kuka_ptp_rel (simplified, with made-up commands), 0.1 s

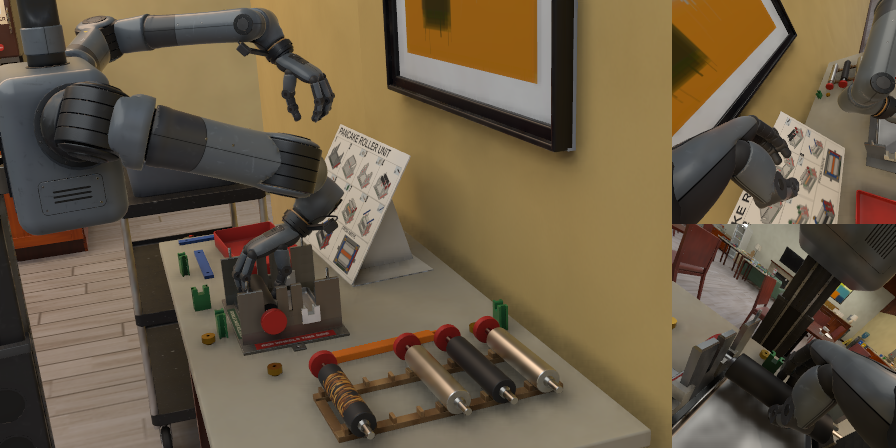R joints 68 24 -83 83 120 -91 -107, 368 13 57, -23 -4 -97, -97 8 22, 35, tips 17 20 124, 26 72 125, 6 72 125, -15 71 121. L joints 73 91 -63 111 110 -54 -10, 580 259 341, 0 -1 -100, -70 72 0, 29, tips 17 -24 123, 26 -70 124, 6 -70 125, -15 -70 121. Torso joints 766. Base. Camera -25 -1446 666, 34 89 -31, 92 -38 -8

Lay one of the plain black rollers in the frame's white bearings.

R: PTP_REL {A1 0.09, A2 0.20, A3 0.13, A4 0.37, A5 0.11, A6 -0.05, A7 0.24}
R: GRIP(38.0)
R: SET_thumb({thumb_x 0.0, thumb_y -2.1, thumb_z 0.1})
R: SET_index({index_x 0.1, index_y 1.1, index_z 0.0})
R: SET_middle({middle_x 0.0, middle_y 2.3, middle_z 0.1})
R: SET_ring({ring_x 0.0, ring_y 2.0, ring_z 0.1})
L: PTP_REL {A1 0.00, A2 -0.04, A3 -0.01, A4 -0.06, A5 0.00, A6 -0.01, A7 -0.02}
L: GRIP(29.6)
